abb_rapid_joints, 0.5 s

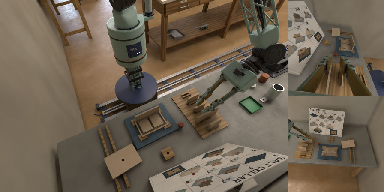R joints -22 57 86 131 -70 -36, 850 69 930, -1 -77 -64, -100 1 1, 36. Torso joints 155. Camera 1120 -336 1575, -57 21 -79, 43 90 -7
MoveAbsJ [-21.7,57.1,86.2,131.2,-70.1,-36.4], vmax, fine, tool0;
g_MoveTo 36.2;
Set_torso [155.0];

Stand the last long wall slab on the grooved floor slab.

MoveAbsJ [-23.5,59.9,81.5,131.8,-72.1,-36.9], vmax, fine, tool0;
